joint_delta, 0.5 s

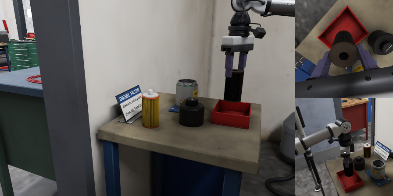R joints 19 94 -82 105 -83 96 -144, 643 272 168, -1 0 -100, -78 63 0, 57. Torso joints 655. Base. Camera -194 339 324, 92 27 -30, 28 -96 -1

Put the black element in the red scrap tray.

R503469457511459467502494 B500500500
